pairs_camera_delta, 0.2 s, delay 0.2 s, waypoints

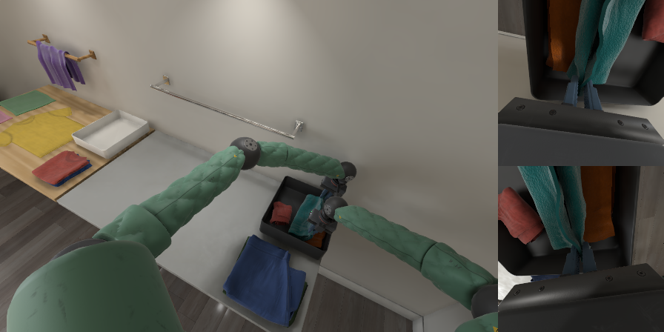R 283 291 1043, -24 63 74, 86 49 -14, 8. L 384 157 1189, -23 64 73, -86 -48 15, 13. Base. Camera 1011, 9 -71 -70

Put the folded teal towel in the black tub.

R: position x=+17 y=+29 z=+15 rotation rx=-3.1 ry=+4.0 rz=-4.5 grip=-2 | L: position x=+17 y=+30 z=+16 rotation rx=-2.7 ry=+4.0 rz=-4.2 grip=-6 | base forward=+0 left=+0 turn_left=-0.1
